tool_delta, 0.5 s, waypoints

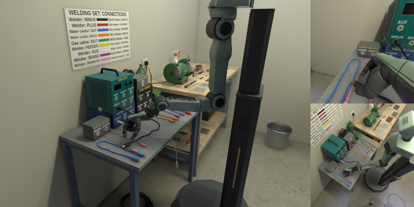R -150 616 1061, -31 83 -46, -82 1 57, 20, tips 20 29 149, 20 84 150, 8 53 90, -13 48 80. Base. Camera 1480, 0 37 93, 100 0 0

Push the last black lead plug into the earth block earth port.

R496499506501500497499t501500500i500500500m500500500r500500500 B500500500
